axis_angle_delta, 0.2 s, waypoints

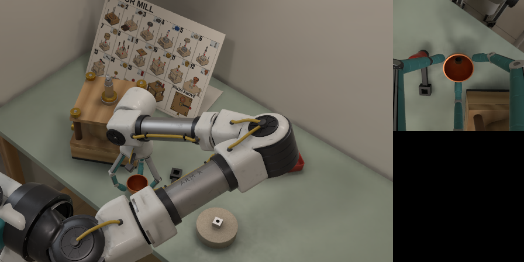R 430 -60 60, 0 0 -100, 13 99 0, 59, tips 0 -36 199, 31 18 199, -31 18 199. Camera -316 -581 1272, 61 29 -74, 50 -86 7

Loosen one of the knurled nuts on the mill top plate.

position: 0.0 0.0 0.0; rotation: 0.99 -0.12 0.09 0.1; gripper: 6.8; thumb: 0.0 -0.4 0.1; index: 0.4 0.2 0.0; middle: -0.3 0.3 0.0
